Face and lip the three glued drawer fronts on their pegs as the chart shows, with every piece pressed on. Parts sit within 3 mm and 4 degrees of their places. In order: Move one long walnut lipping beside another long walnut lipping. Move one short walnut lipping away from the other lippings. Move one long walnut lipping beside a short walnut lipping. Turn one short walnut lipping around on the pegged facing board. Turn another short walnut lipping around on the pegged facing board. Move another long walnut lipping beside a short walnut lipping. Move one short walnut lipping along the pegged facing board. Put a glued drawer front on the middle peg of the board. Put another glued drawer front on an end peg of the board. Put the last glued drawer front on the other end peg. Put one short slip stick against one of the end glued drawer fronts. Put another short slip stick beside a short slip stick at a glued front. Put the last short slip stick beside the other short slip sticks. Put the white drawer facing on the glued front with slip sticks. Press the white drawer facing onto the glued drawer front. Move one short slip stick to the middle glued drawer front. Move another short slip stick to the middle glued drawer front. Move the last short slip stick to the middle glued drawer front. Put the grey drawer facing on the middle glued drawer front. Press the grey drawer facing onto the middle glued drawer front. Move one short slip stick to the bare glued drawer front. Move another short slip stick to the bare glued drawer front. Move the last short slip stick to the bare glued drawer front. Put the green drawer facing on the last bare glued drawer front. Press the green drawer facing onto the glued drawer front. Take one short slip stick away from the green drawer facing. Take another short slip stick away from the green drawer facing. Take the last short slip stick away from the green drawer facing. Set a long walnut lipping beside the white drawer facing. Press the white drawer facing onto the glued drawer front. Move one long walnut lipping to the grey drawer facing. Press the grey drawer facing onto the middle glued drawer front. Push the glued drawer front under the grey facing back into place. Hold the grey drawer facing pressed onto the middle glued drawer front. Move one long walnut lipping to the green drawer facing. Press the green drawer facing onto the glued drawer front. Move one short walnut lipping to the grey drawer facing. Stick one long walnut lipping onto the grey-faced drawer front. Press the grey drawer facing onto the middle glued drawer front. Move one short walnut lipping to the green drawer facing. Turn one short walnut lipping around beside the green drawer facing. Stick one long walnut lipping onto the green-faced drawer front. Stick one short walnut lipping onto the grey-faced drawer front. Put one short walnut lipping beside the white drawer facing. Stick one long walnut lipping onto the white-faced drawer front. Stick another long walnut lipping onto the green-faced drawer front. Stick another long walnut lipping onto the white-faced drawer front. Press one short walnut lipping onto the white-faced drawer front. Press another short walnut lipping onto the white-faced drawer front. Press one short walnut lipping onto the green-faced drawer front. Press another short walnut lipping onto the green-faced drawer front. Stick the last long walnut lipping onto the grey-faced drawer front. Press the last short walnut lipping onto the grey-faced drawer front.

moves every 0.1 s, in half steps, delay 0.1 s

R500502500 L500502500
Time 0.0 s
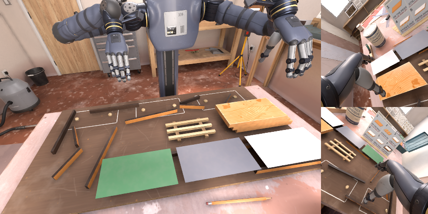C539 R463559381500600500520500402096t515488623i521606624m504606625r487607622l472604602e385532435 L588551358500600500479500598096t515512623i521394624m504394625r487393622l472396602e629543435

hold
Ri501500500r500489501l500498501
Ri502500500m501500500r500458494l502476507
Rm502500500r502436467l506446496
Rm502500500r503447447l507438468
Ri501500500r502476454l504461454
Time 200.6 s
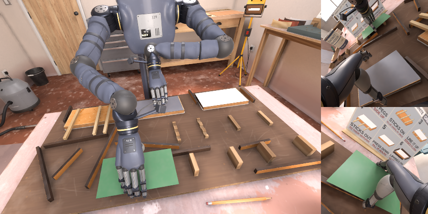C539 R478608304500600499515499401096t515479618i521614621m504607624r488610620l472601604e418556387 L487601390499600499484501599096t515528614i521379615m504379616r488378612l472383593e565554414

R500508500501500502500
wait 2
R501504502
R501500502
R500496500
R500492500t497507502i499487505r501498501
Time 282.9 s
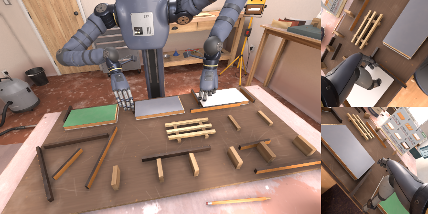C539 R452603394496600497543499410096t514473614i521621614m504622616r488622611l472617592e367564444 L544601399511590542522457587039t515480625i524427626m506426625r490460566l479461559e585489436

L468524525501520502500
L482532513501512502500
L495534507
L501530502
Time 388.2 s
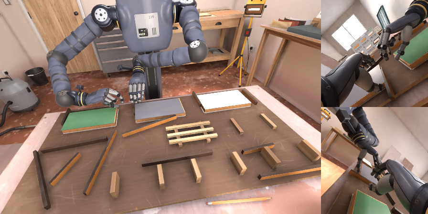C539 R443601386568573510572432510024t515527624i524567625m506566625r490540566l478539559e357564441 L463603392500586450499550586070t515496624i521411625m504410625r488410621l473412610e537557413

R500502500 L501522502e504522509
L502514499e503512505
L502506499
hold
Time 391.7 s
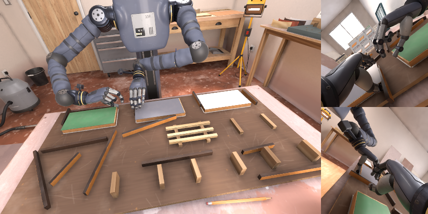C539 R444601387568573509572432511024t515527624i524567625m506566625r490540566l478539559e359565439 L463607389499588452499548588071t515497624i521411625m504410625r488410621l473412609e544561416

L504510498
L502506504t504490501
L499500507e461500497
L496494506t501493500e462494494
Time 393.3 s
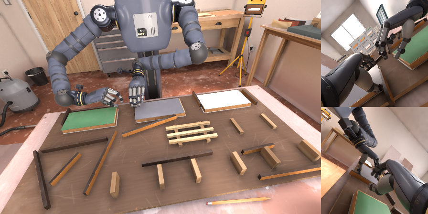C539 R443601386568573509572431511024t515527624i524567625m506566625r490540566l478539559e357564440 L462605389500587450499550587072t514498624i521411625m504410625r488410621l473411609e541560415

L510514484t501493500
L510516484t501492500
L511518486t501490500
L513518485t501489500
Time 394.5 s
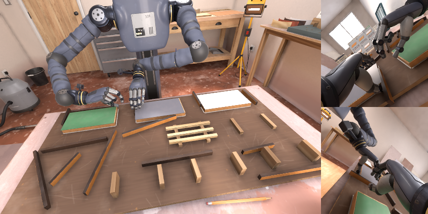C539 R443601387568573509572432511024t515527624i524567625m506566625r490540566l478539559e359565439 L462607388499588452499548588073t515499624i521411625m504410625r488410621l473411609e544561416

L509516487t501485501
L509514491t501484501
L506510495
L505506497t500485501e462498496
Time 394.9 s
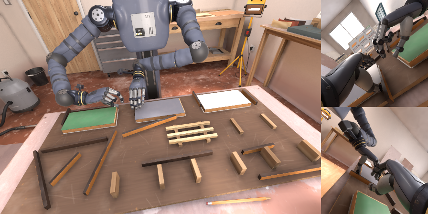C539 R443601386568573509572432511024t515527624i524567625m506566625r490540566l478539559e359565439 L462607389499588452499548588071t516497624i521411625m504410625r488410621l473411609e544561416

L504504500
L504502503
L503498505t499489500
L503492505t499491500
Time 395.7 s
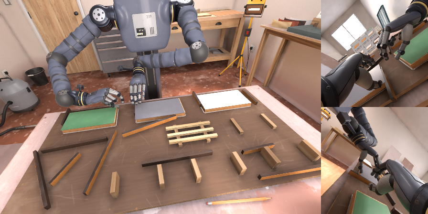C539 R444601386567573510572432510024t515527624i524567625m506566625r490540566l478539559e358564439 L463601391500587450499550587059t515485625i521411625m504410625r488410621l473410609e542559415

L559468502515500499500t500510500
L588484502524500499500e588474508
L601490502527500500500e607466519
L604490503530500501500e620462533
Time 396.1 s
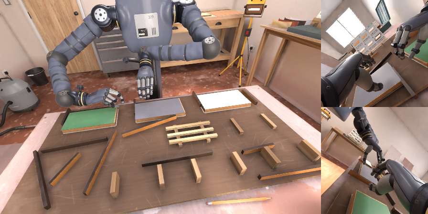C539 R444601386567573510572432510024t515527624i524567625m506566625r490540566l478539559e357564440 L476594391500592461499539592069t515494625i521411625m504410625r488410621l473410609e555553415

L606490502529500499500e622458545
L610492502529500499500e619454558
L612492501530500501500e614452569
L606492499530500501500e599456574
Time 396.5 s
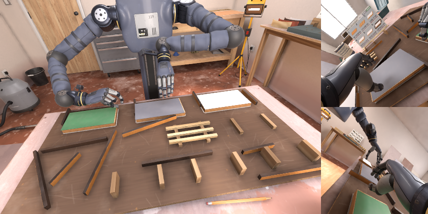C539 R443601386568573510572432510024t515527624i524567625m506566625r490540566l478539559e357564441 L499592393500598481499519598070t515495624i521411625m504410625r488410621l473410609e581545424

L587494500522500500500e574460564
L564496500515500499500
L534500501509500500500
L511502499
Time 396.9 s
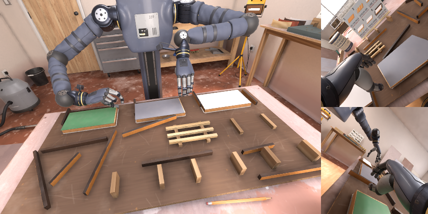C539 R444601386568573510572432510024t515527624i524567625m506566625r490540566l478539559e357564441 L519590394499600498499502600070t515495624i521411625m504410625r488410621l473410609e598537439

hold
hold
hold
hold
R502502499499500507500t500496500i500503500m500504500 L518496500
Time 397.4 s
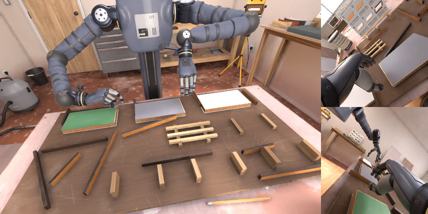C539 R443601386568573510572432510024t515527624i524567625m506566625r490540566l478539559e357564441 L520590394499600500499500600070t515495624i521411625m504410625r488410621l473410609e599537440

R503500501497500517500 L535492503
R505498502496500524500t500497500 L551490504
R504500500497500526500 L560490504
R504500500497500526500 L555492502
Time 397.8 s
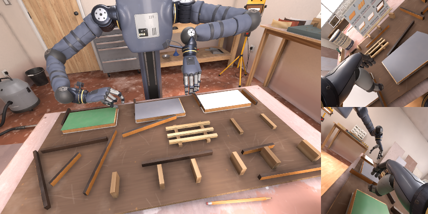C539 R444601386559580508579440511031t515524624i524569625m506570625r490540566l478539559e356561440 L526589394499600500499500600070t515495624i521411625m504410625r488410621l473410609e603535446

R503500501496500529500 L540498500500502500500
R504500500495500527500 L521502501
R504500500495500527500 L507502501
R504500500495500527500
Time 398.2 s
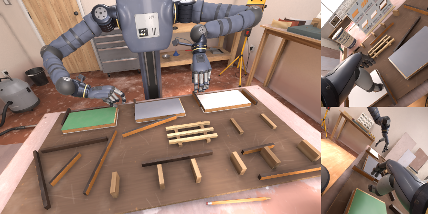C539 R444601386542591506590458513031t515524624i524569625m506570625r490540566l478539559e355556437 L535587395499600500500500600070t515495624i521411625m504410625r488410621l473410609e609533455

R504500500497500526500
R506500499497502526500
R510500497497506526500
R522498489498516519500
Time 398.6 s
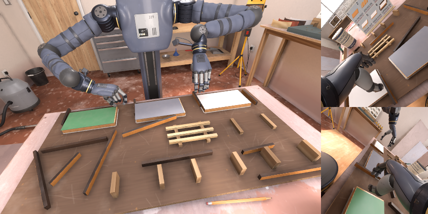C539 R444601386523597503596477513031t515524624i524569625m506570625r490540566l478539559e356553434 L535587395499600500500500600070t515495624i521411625m504410625r488410621l473410609e609533455

R532496480500528509500
R537494475500536504500e507490483
R537496475500536504500e511494481
R539496474500536504500e515502480
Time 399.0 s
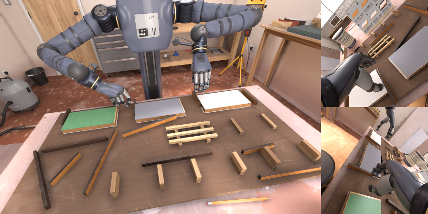C539 R450600382513599500599487495031t515524624i524569625m506570625r490540566l478539559e358552430 L535587395499600500500500600070t515495624i521411625m504410625r488410621l473410609e609533455

R539498474500538504500
R539500474500538504500
R539500474502538504500
R539502474502536504500
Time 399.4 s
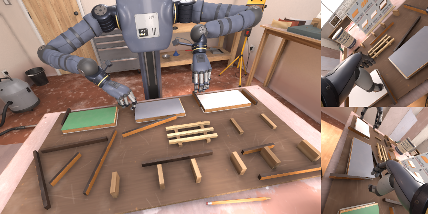C539 R458599376509600497594490468031t515524624i524569625m506570625r490540566l478539559e362554425 L535587395499600500500500600070t515495624i521411625m504410625r488410621l473410609e609533455

R539504474502536504500
R538504473502538504500
R538504473502538504500
R539504474502538504500
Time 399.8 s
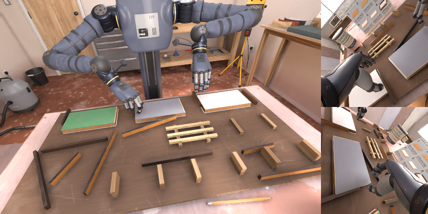C539 R466599370506600497582493443031t515524624i524569625m506570625r490540566l478539559e370558418 L535587395499600500500500600070t515495624i521411625m504410625r488410621l473410609e609533455

R539506474502538504500
R538508473502536504500
R536510474504536503500
R537510475504536503500
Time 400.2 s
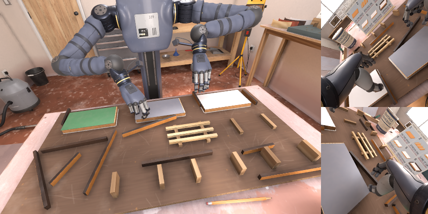C539 R474600365502600497563496422031t515524624i524569625m506570625r490540566l478539559e382564412 L535587395499600500500500600070t515495624i521411625m504410625r488410621l473410609e609533455

R535512476502534504500
R527522482501524502500
R517530489501514502500
R507524496501508502500
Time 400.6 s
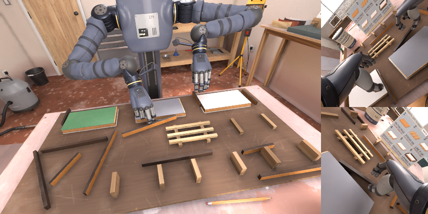C539 R481603360500600499543499410031t515524624i524569625m506570625r490540566l478539559e394568408 L535587395499600500500500600070t515495624i521411625m504410625r488410621l473410609e609533455

R502510499
R500504500
hold
hold
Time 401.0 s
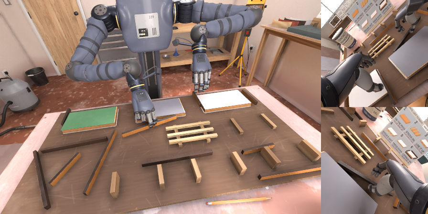C539 R482606359500600500539500408031t515524624i524569625m506570625r490540566l478539559e396569408 L535587395499600500500500600070t515495624i521411625m504410625r488410621l473410609e609533455

hold
R500512500t500505500i500495500m500495500
R500522500501500497500
R500528500t500505500i500495500m500495500
R499524498t500504500i500495500m500495500
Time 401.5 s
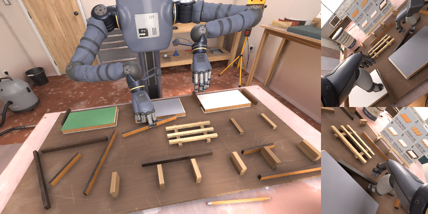C539 R482608359500600500540500408025t515527624i524566625m506567626r490540566l478539559e396570409 L535587395499600500500500600070t515495624i521411625m504410625r488410621l473410609e609533455

R500514500t500504500i500495500m500495500
R500506500t500504500i500495500m500495500
Rt500504500i500495500m500494500
Rt500504500i500496500m500495500
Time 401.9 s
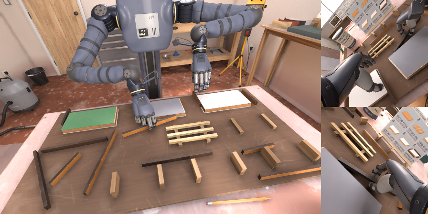C539 R482611359501600500539500408014t515532624i524560625m506561626r490540566l478539559e396571410 L535587395499600500500500600070t515495624i521411625m504410625r488410621l473410609e609533455

Rt500504500
Rt500503499i499498499m500498499
Rt501510496i498495498m500495497r500500498l501500498
R500500500t502517493i498491496m500492495r500500497
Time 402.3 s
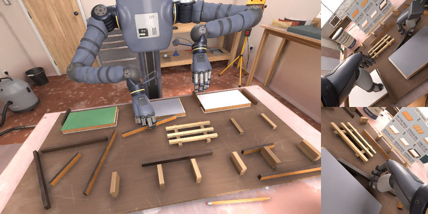C539 R482611359501600500539500408008t515534625i524557626m506557626r490540566l478539559e396571410 L535587395499600500500500600070t515495624i521411625m504410625r488410621l473410609e609533455

R500488500t502517494l501501497
R497472499t501518493i499491496m499492496r500500497e495480489
R483464497r500500497l501500498
R462464496500504500500i498491497l500500498
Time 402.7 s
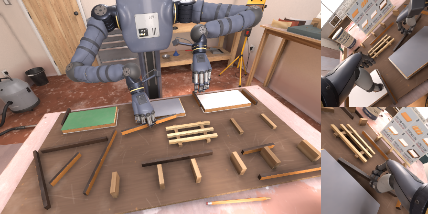C539 R481608359501600500539500408005t516536624i524556625m506556624r490540563l479540557e395569409 L535587395499600500500500600070t515495624i521411625m504410625r488410621l473410609e609533455

R433474490500506500500m500491496r500500497l500500498
R409484487500508500500
R397492486500510500500r500501497l500501498
R396496488500510500500
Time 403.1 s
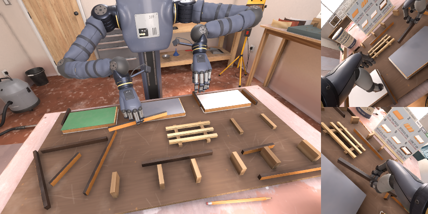C539 R468602357501600500536499407005t515536623i523556625m506556625r490540559l479540554e385565412 L535587395499600500500500600070t515495624i521411625m504410625r488410621l473410609e609533455

R398500487500510500500e427468538
R397504486501510502500r500501498l500501498
R397506486501510502500
R395508486500510500500
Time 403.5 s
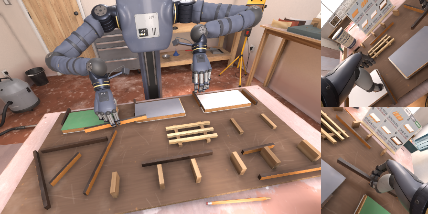C539 R442601354500600500528500404005t515536623i523556625m507556625r490541557l478541552e366558423 L535587395499600500500500600070t515495624i521411625m504410625r488410621l473410609e609533455

R395508486500510500500r499502499
R397508486500510500500
R398510487500508500500
R401514488500508500500
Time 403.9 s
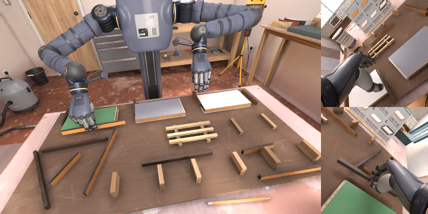C539 R422602351500600500521499402005t515536623i523556625m507556625r490543556l478542551e358554430 L535587395499600500500500600070t515495624i521411625m504410625r488410621l473410609e609533455

R414522488500508500500
R430530489500508500500
R457534494
R480534496
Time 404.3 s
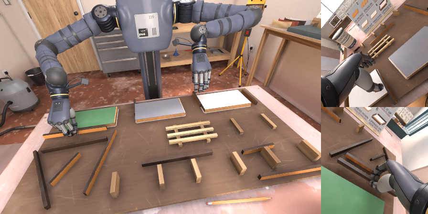C539 R403607348501600500516500401005t515536623i523556625m507556625r490543556l478542551e352549437 L535587395499600500500500600070t515495624i521411625m504410625r488410621l473410609e609533455

R495522498
R500510500
hold
hold
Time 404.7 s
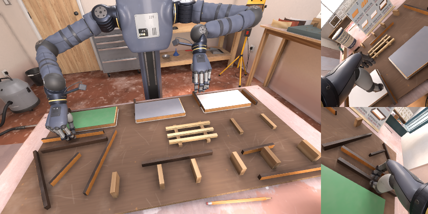C539 R400611348501600500515500401005t515536623i523556625m507556625r490543556l478542551e352550438 L535587395499600500500500600070t515495624i521411625m504410625r488410621l473410609e609533455

hold
R500502500t501509497i499496498m499496498
Rt500501500i500499500m500499500e498488496
Rt500498500i500502500m500502500
Rt500497500i500503500m500503500
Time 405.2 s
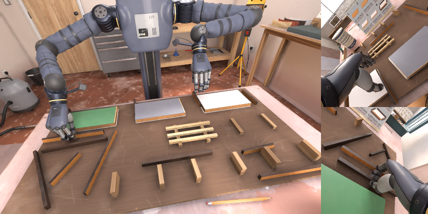C539 R400611348501600500515499401006t515536624i523557625m506557625r490543556l478542551e352549438 L535587395499600500500500600070t515495624i521411625m504410625r488410621l473410609e609533455

Rt500497500i500504500m500504500
Rt500496500i500505500m500506500r500499502l500499501
Rt500496500i500505500r501497503l501497503
Rt500498500r500498506l501498505
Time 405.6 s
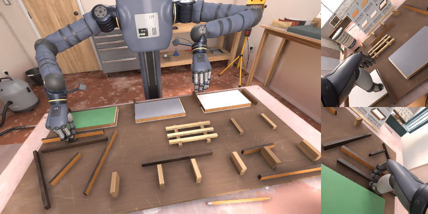C539 R400611348501600500515499401014t515532624i524561625m507561625r490543556l478541551e352549438 L535587395499600500500500600070t515495624i521411625m504410625r488410621l473410609e609533455

Rr500499504l501499503
Rr500500503l500500502
R502496499r500500502l500500502
R501486497r500500502
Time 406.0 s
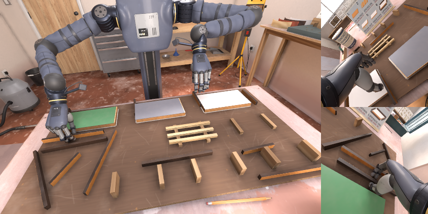C539 R400611348500600500515500401020t515530624i523564625m507564625r490541562l478539556e352549438 L535587395499600500500500600070t515495624i521411625m504410625r488410621l473410609e609533455

R501476497t500499500r500500502
R501468497r500500502l501500502
R499472498r500500502
R500484500r500500502
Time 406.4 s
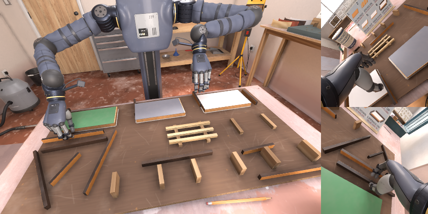C539 R401606348500600500515500401020t515529624i523564625m507564625r490540564l478539557e351547438 L535587395499600500500500600070t515495624i521411625m504410625r488410621l473410609e609533455

Rl500500501
Rl500500501
hold
hold
R489502514507508501500t500491500i500510500m500510500
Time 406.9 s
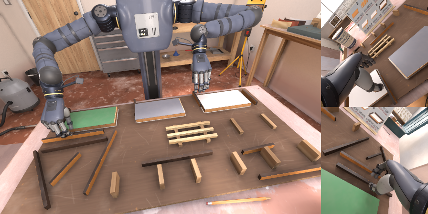C539 R400604348501600500515499401021t515529624i524564625m507564625r490540566l479539559e351547438 L535587395499600500500500600070t515495624i521411625m504410625r488410621l473410609e609533455

R475500530512516501500
R462498545516522501500i500508500
R456500555522526500500
R451500559524530499500
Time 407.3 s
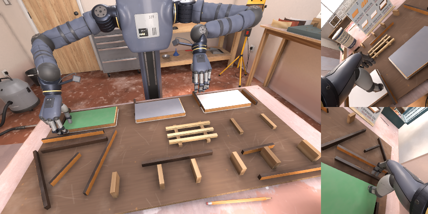C539 R394604356500600509502509400038t515521624i524574625m507574625r490540566l479539559e349544441 L535587395499600500500500600070t515495624i521411625m504410625r488410621l473410609e609533455

R449500560524530499500
R449500560526528498500
R449500560525528497500
R449498560524530495500
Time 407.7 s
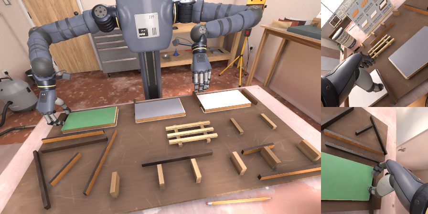C539 R383603370506596527480527406039t515520624i524574625m507574625r490540566l479539559e345537448 L535587395499600500500500600070t515495624i521411625m504410625r488410621l473410609e609533455

R452500557523528493500
R461508543517522494500
R473516531512514497500
R487526515506506499500
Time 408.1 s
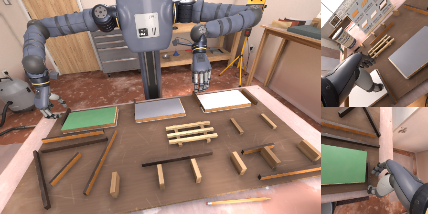C539 R374604381516591538465541416039t515520624i524574625m507574625r490540566l479539559e342530454 L535587395499600500500500600070t515495624i521411625m504410625r488410621l473410609e609533455

R495534504
R504530500
R509516500500500500500
R510508502
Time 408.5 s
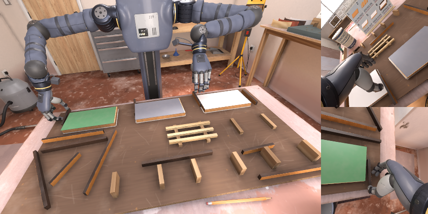C539 R373609382517590540464543417039t515520624i524574625m507574625r490540566l479539559e342531454 L535587395499600500500500600070t515495624i521411625m504410625r488410621l473410609e609533455

R510504502
R507502501
R506502499
hold
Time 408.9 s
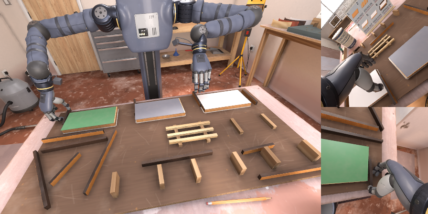C539 R375610383517590540464543417039t515520624i524574625m507574625r490540566l479539559e342531454 L535587395499600500500500600070t515495624i521411625m504410625r488410621l473410609e609533455

R504500500
R504500500
R504502500
R504502500
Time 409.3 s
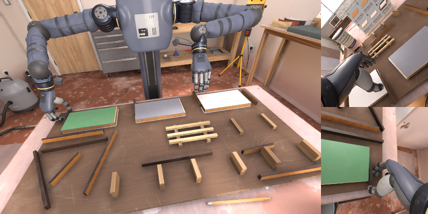C539 R375610383517590540464543417039t515520624i524574625m507574625r490540566l479539559e342532454 L535587395499600500500500600070t515495624i521411625m504410625r488410621l473410609e609533455

R504502500
hold
R504502500
hold
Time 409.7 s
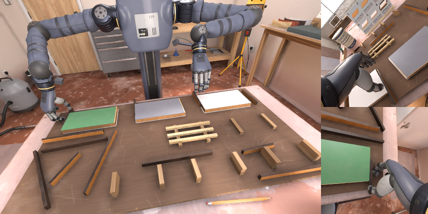C539 R376610383517590540464543417039t515520624i524574625m507574625r490540566l479539559e343532453 L535587395499600500500500600070t515495624i521411625m504410625r488410621l473410609e609533455

R504502500
R503502501
hold
hold
